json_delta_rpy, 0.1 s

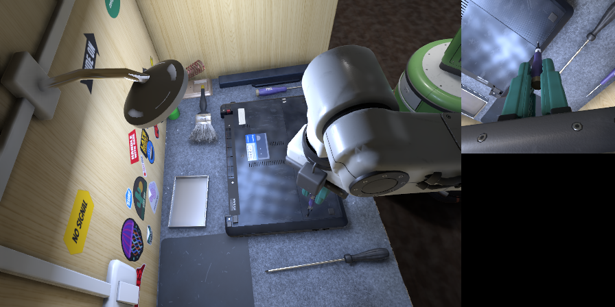R 874 -112 900, 0 0 -100, -2 100 0, 13. Camera 1089 -46 1353, -34 -42 -84, -65 75 -11

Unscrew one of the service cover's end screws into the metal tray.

{"arm": {"position": {"x": 0.0, "y": -0.7, "z": 0.0}, "rotation": {"roll": 0.0, "pitch": 0.2, "yaw": 12.9}, "grip": 0.04}}
